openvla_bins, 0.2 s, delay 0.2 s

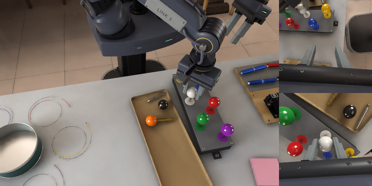R 166 -1 729, 0 60 80, -81 -47 36, 34. L 290 -182 736, -40 73 56, -19 -66 72, 45. Camera 664, 0 -60 -80

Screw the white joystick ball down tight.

128 128 128 128 178 195 1 128 128 128 128 128 128 103
